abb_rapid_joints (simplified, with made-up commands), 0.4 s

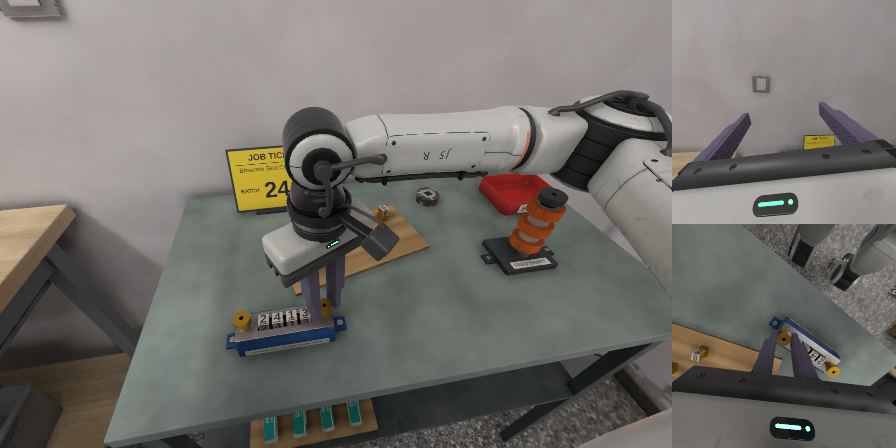R joints 92 32 -88 113 -87 92 -117, 393 -98 67, 1 0 -100, -29 96 0, 25. L joints 58 72 -6 133 68 -65 -129, 480 262 462, 94 -32 -7, -30 -93 22, 128. Torso joints 337. Base. Head -20 41. Camera 149 -29 454, 70 -26 -66, -34 -94 0
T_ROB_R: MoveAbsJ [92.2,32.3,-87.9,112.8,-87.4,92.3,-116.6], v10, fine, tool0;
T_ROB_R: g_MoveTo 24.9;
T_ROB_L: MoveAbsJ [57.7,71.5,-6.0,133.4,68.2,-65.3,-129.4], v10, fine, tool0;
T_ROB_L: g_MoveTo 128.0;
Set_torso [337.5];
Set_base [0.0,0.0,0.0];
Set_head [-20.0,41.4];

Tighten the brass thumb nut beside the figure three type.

T_ROB_R: MoveAbsJ [93.6,32.6,-88.7,112.6,-86.2,91.5,-69.1], v20, fine, tool0;
T_ROB_R: g_MoveTo 0.0;
T_ROB_L: MoveAbsJ [59.9,70.7,-7.2,132.7,68.4,-66.4,-129.7], v30, fine, tool0;
Set_torso [332.7];
Set_base [-0.1,0.0,0.0];
Set_head [-19.9,41.4];
